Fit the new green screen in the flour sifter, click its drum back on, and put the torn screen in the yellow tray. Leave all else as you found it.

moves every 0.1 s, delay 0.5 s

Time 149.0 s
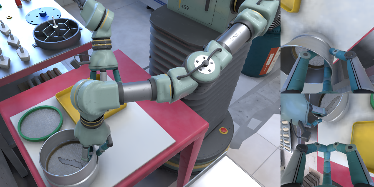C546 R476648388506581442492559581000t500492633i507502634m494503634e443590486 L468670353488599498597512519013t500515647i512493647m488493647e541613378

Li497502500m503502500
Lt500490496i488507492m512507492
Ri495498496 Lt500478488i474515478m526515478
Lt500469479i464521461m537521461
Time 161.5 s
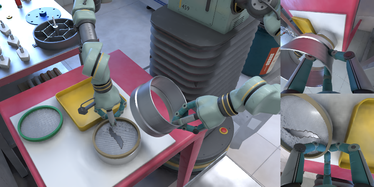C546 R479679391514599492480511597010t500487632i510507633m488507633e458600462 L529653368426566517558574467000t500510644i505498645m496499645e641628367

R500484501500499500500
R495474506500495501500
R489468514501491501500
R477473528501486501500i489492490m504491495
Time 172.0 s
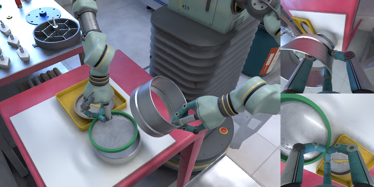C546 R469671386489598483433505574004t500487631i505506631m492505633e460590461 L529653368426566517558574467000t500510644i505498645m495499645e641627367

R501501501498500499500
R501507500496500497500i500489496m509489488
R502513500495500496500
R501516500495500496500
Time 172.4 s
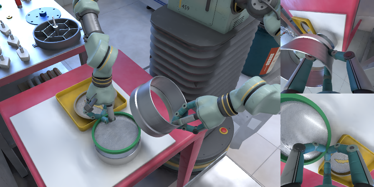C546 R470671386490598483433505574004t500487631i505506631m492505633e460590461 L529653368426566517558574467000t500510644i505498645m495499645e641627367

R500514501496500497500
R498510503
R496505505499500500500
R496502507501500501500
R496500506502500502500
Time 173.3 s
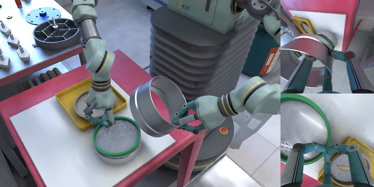C546 R470678386494597477433513573004t500487631i505506631m492505633e457596464 L529653368426566517558574467000t500510644i505498645m495499645e641627367

Rt500497500i503501500m497501500
Rt500496500i504502500m496501500
Rt500491501i510505500m490505499
Rt500490501i512505501m489506500
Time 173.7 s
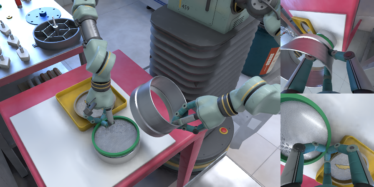C546 R469678387490598481433507574004t500487631i505506631m492505633e459595462 L529653368426566517558574467000t500510644i505498645m495499645e641627367

Rt500492502i511504501
Rt500495501
Rt500497501i504501501
Rt500497501
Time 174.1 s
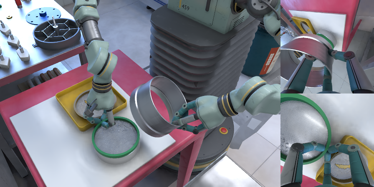C546 R469679387490598482433506574011t500483631i508507631m489507633e459595461 L529653368426566517558574467000t500510644i505498645m495499645e641627367

R500496502t500504500i499499500m502499499 L499498501499500500500
R500487502t500508498i495497498m506497497 L496498501499500497500
R498477503498499500500t500510496i491495495m509495495 L492498500499500494500
R494469504494497501500t500510495i488493493m512493493 L488498500499500491500
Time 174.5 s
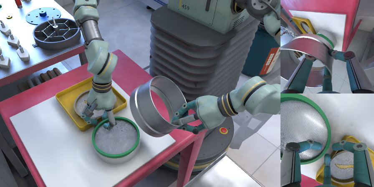C546 R469678387490598482433507574032t500475632i520512632m479512633e459595461 L529653368426566517558574467000t500510644i505498645m495499645e641627367

R489467507489494501500t500498502i501500502m499500502 L485499499499500488500
R484469510484491501500t500499503i500500504m500500504 L483499499498501486500
R482471511481490501500t500500504i501500505m499500505 L481499498498501485500
R482472511480489501500i498499502 L480499499498501484500
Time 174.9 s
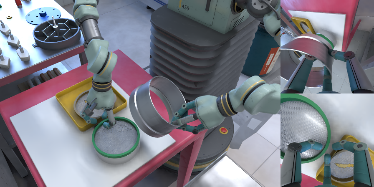C546 R469676387490598482433507574023t500481631i517510631m483510630e458593462 L528653368428568516561572466000t500510644i505498645m495499645e639628366

R485470508480489501500t500505501i496498501m504498501 L479499498498500484500
R489468505480489501500t500505500i496498500m504498500 L477499498498500484500
R493466502479489501500t500505500i495498500m505497500 L474499497497500484500
R497464500479489501500t500505500i495497500m505497500 L470500497498501484500
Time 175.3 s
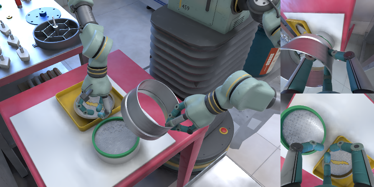C546 R464666389491594466427517566017t500482632i514508632m486508632e451588473 L523654367439578515570562464000t500510644i505498645m495499645e626627361

R500463497480489501500t500505500i496497500m505497500 L467501496498501485500
R502462495480489502500t500505500i495497500m505497500 L467503496498501487500
R503466494482490501500t500502498i498499498m502499498 L471506497498500489500
R502472496485492501500t500503498i495497497m504497497 L478509498498500492500
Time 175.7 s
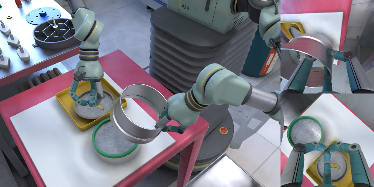C546 R460655390495583445419529551007t500488633i509506633m490506633e443588488 L516655366455588514580546463000t500510644i505498645m495499645e610624357

R502480498490495501500t500504497m505497496 L485509499499500494500m538520457
R502488499t500504498
R502494500498499500500 L497502500
hold
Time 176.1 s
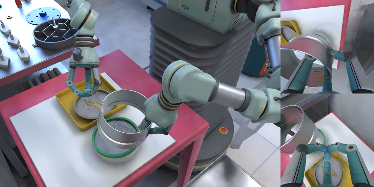C546 R460643387502568427413537532000t500492634i507504634m493504634e439590497 L506657364471595512587532461000t500510644i505498645m495499645e591618356

hold
hold
hold
L501497501500500501500
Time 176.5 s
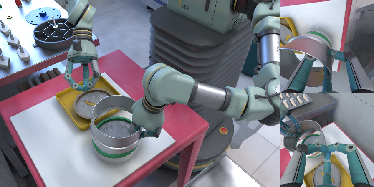C546 R461638386505562421411539525000t500492633i507503634m493504634e439591500 L502660364477597512588526461000t500510644i505498645m495499645e585617357

R501500501
R501500500 L501498501
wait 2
Li463521458
R501499501
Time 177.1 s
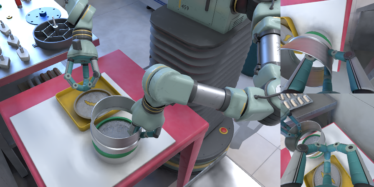C546 R461638386505562421412539525000t500492633i507503634m493504634e439591500 L502660364476596511588527461000t500510644i505498645m495499645e585618357

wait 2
R502500500 L501503501
R503501499 L501510501
R505502497 L501514501
R506503495 L501514501
R508504493 L499510501
R509506492 L498508502
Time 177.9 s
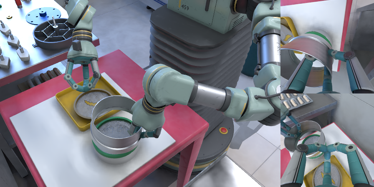C546 R461638386505562421412539525000t500492633i507503634m493504634e439591500 L502660364476596511588527461000t500510644i505498645m495499645e585618357

R513509489 L496504503
R515512486 L495502504
R516516485e507511479 L494500503500500499500
R515519486 L495501503499500497500
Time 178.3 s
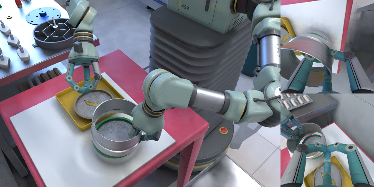C546 R462639385505562422412539525000t500492633i507503634m493504634e439592497 L502665364476596512588527461000t500510644i505498645m495499645e585621357

R512521490 L496503503498500495500
R509521493 L497505503497500493500
R505521496 L497506503496500492500
R503519498 L497505502496500493500
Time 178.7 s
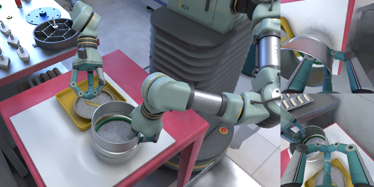C546 R467644380505562422412540525000t500492633i507503634m493504634e441596492 L500667364476596511588526461000t500510644i505498645m495499645e584622358

R502516500 L498506502497500495500
R502513501 L500507501
R501512501 L501509501
R501512501t500503498i495498497 L501509501
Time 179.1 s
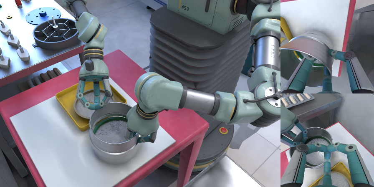C546 R470650376505562422412539525000t500492633i507503634m493504634e442601487 L499669365482598509590520460000t500510644i505498645m495499645e579620359

R501512500 L501510501t499472480
R500511500500500500500
Ri495498497
Rt500503498i495499497m502498498 L501509500i463521459
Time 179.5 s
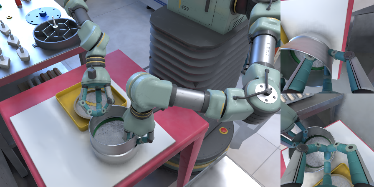C546 R470656376505562421412539525000t500492633i507503634m494504634e443605487 L499671365488599506591513460000t500510644i505498645m496499645e576620359

Ri496499497m501498498 Lm538519458
Rt500503498
R501505499m501499498 L501507500t500471478m537520459
R501495499t500502498i496499497 L501503500
